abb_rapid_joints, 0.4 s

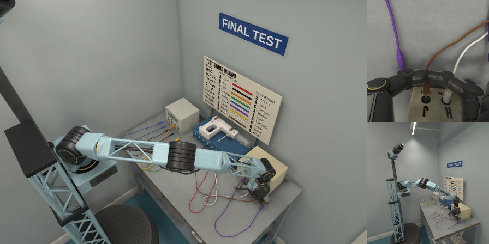R joints 58 79 35 56 -42 55 -116, 705 -595 25, 2 0 -100, -3 100 0, 0, tips 0 -13 159, 30 116 164, 0 7 161, -30 96 176. Torso joints 630. Camera -34 -911 1326, 45 56 -69, 76 -65 -4
MoveAbsJ [58.1,78.8,34.7,55.8,-41.6,54.9,-115.8], vmax, fine, tool0;
g_MoveTo 0.0;
Set_thumb [0.0,-12.8,158.6];
Set_index [30.3,116.1,164.2];
Set_middle [0.0,7.1,161.0];
Set_ring [-30.3,95.5,176.1];
Set_torso [630.3];

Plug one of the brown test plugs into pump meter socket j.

MoveAbsJ [57.9,77.9,34.7,56.3,-41.3,55.2,-115.3], vmax, fine, tool0;
Set_thumb [0.0,-7.4,155.6];
Set_index [30.3,116.8,163.6];
Set_middle [0.0,-1.0,156.0];
Set_ring [-30.3,94.6,176.0];
